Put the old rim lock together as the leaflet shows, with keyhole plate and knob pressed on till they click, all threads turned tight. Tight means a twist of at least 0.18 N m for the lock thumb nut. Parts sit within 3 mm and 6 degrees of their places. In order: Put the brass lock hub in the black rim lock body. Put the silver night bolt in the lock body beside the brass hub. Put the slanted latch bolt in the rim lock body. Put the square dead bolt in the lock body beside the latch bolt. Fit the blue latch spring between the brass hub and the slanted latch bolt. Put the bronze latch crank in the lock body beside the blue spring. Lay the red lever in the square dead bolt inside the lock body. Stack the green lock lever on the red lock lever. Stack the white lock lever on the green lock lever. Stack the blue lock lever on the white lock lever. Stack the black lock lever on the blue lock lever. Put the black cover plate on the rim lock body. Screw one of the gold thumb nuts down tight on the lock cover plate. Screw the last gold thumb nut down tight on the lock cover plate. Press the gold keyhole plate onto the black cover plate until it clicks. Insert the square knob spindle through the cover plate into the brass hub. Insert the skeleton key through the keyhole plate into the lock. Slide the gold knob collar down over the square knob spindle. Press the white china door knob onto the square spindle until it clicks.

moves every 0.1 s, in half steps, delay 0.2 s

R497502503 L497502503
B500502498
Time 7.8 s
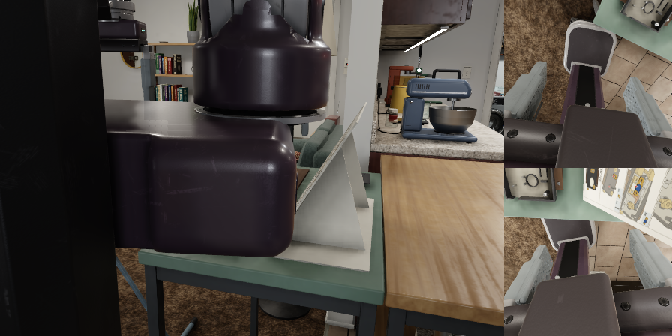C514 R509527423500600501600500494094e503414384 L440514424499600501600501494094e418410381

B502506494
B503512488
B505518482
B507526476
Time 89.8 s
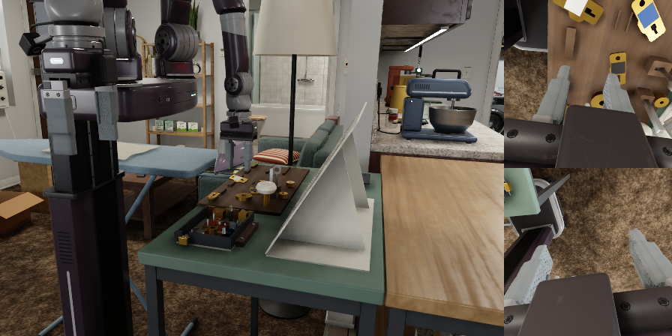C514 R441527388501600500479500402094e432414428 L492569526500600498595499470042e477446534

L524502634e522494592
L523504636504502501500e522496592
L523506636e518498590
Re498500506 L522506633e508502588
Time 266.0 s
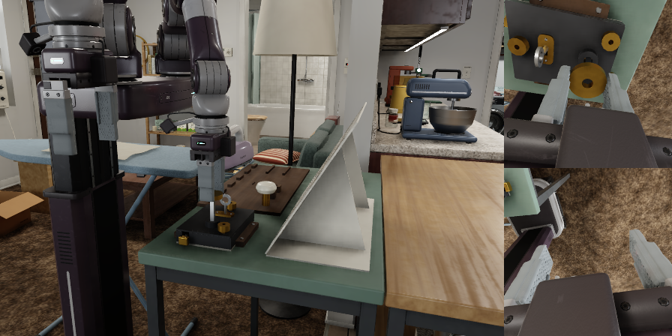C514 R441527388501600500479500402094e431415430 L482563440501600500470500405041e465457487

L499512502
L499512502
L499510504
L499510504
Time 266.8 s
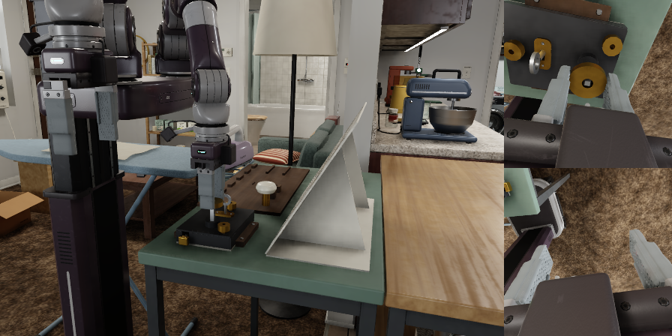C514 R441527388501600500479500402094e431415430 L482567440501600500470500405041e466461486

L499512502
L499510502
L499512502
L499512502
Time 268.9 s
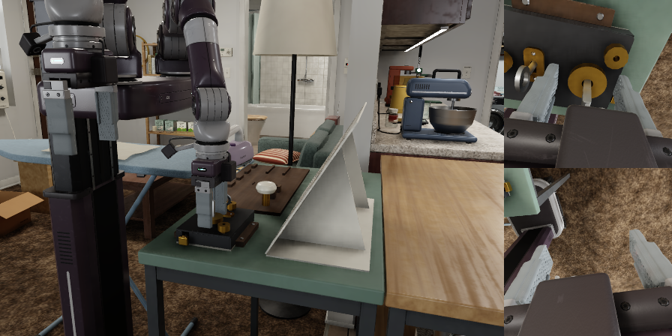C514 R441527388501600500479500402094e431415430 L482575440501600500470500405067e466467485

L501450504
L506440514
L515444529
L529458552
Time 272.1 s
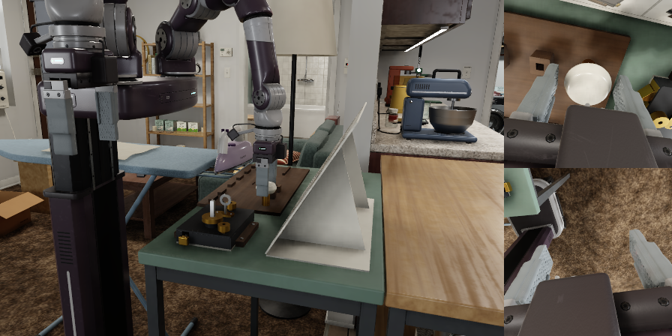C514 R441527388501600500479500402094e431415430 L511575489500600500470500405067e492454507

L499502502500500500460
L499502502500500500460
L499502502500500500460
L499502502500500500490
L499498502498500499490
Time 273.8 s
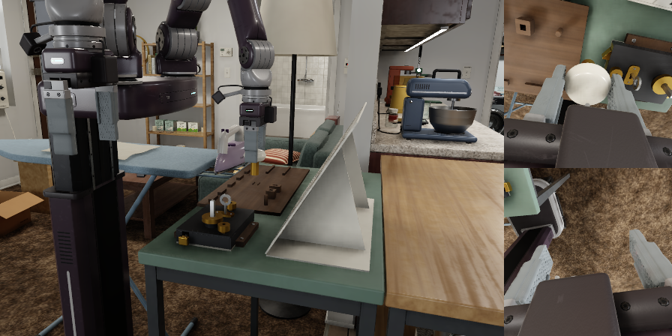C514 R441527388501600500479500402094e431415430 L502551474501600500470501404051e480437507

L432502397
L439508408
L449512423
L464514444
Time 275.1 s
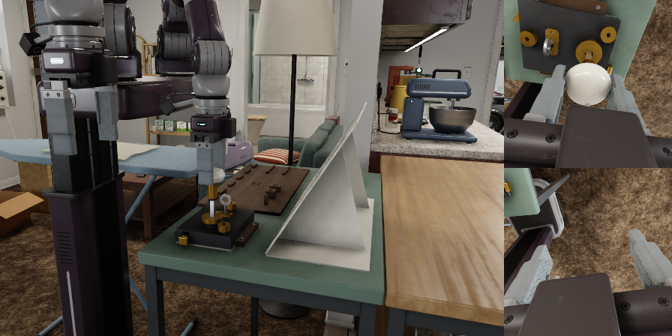C514 R441527388501600500479500402094e431415430 L482554441500600500471500404051e465451489

L499510502
L499512502
L499512502
L499512502
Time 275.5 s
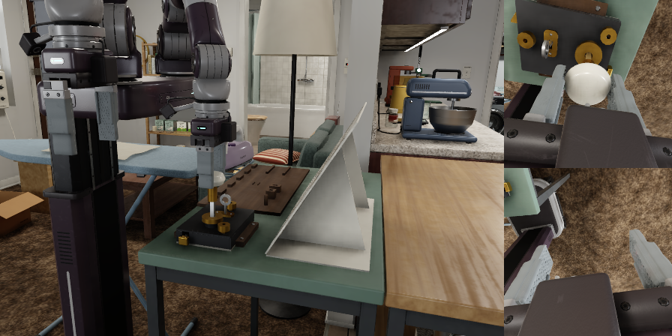C514 R441527388501600500479500402094e431415430 L482556440500600500471501404051e465452489

L499512502
L499512502
L499510502
L499512504
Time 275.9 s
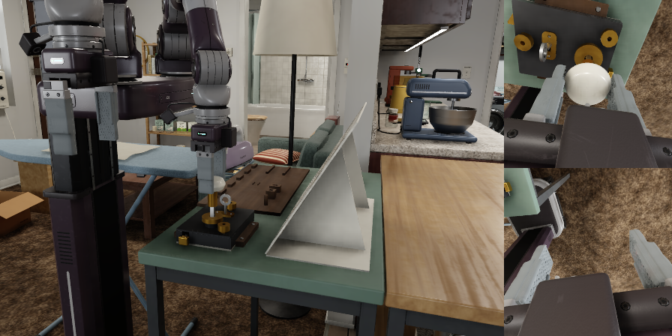C514 R441527388501600500479500402094e431415430 L482559440500600501471501404051e465454488

L499512504
L499512502
L499510502
L499512502
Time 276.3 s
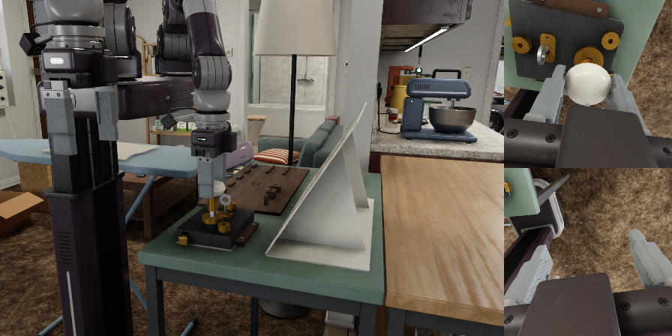C514 R441527388501600500479500402094e431415430 L482561440500600500470501404051e466456488

L499512502
hold
hold
hold
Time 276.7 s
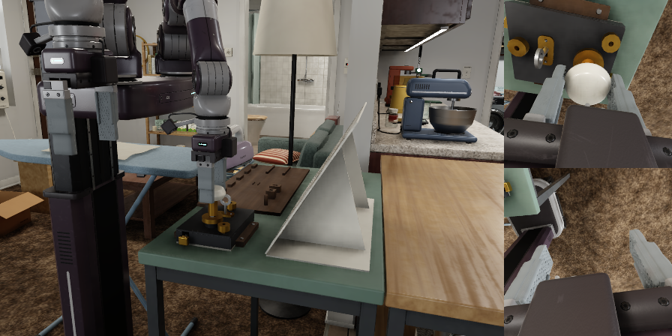C514 R441527388501600500479500402094e431415430 L482563440500600500470501404051e466458487

L499508504
L499514504
L499520504
L499524504
L499524504
hold
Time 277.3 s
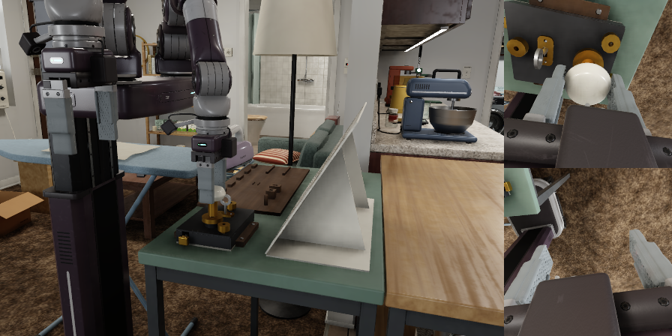C514 R441527389501600500479500402094e432415430 L482564440501600500471500404051e466458487

L499518504
L499512504498500499500
L499506504
L499502504
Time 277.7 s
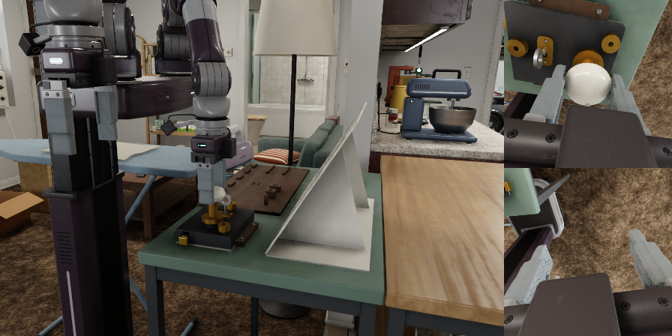C514 R440527389501600500479500402094e432416430 L482564440501600501471501404051e466459487

hold
hold
L499500502
hold
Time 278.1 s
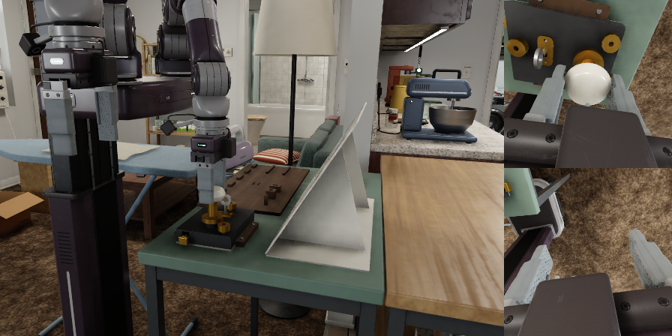C514 R441527388501600500479500402094e431415430 L482564440501600500471500404051e465458487

L499502502500500500540
L499502502500500500540
L499502504500500500537
hold
L499500502
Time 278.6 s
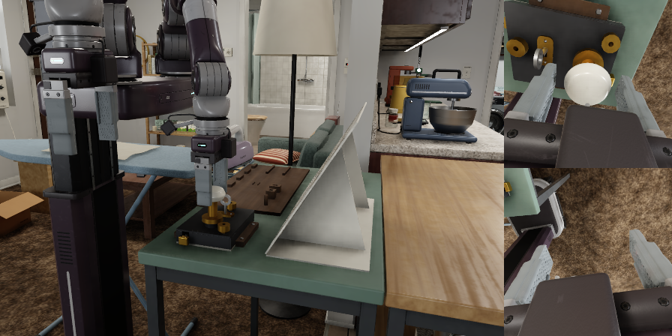C514 R441527388501600500479500402094e431415430 L482564440501600500471500404087e466458487

L499494502
L499484502
L499462502
L499444504
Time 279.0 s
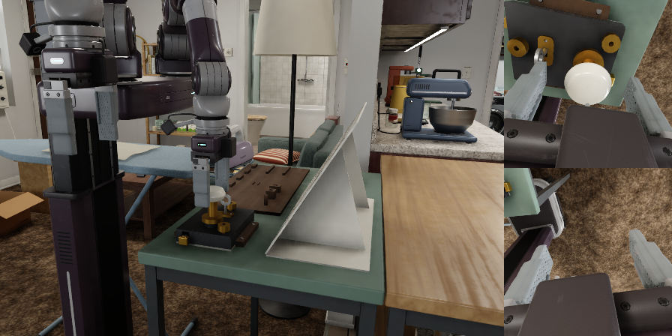C514 R441527388501600500479500402094e431415430 L482563440501600500471500404094e466458487

L498432508
L493432517
L488448536
L482468557
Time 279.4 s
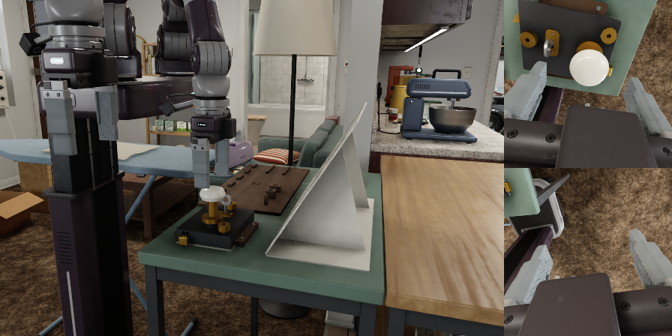C514 R441527388501600500479500402094e432415430 L482552441501600500471500404094e465449490

L478486569
L478498569501500502500
L483504551
L492506529
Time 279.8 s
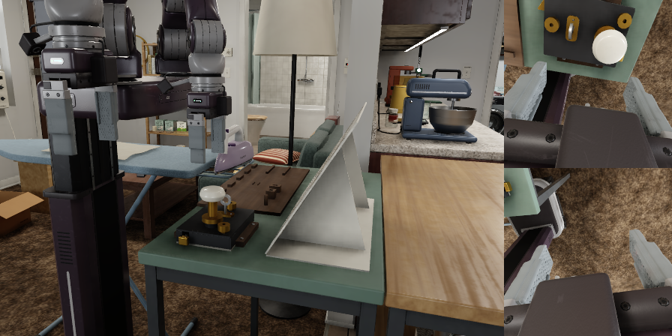C514 R441527388501600500479500402094e431415430 L479544451501600499471500404094e462438497

L497506512
hold
hold
hold
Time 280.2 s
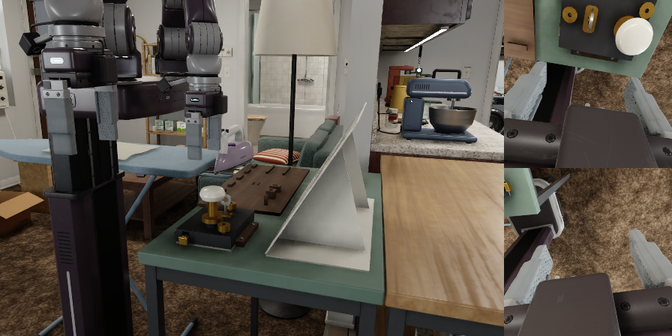C514 R441527388501600500479500402094e431415430 L476545458500600500470500404094e462435500

hold
hold
hold
hold
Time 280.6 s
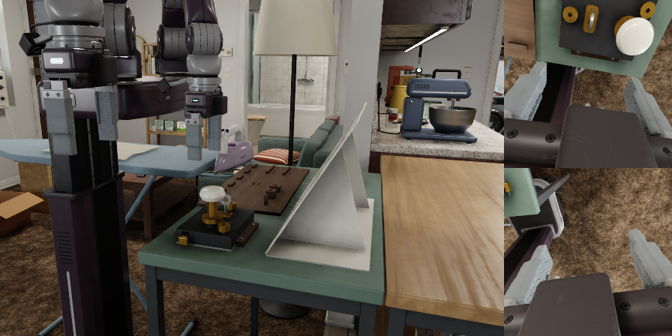C514 R441527388501600500479500402094e432415430 L476545458500600500470500404094e462435500

hold
hold
hold
hold
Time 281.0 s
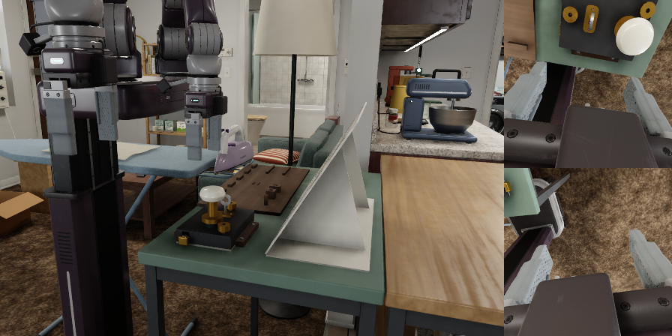C514 R441527388501600500479500402094e431415430 L476545458500600500470500404094e462435500

done
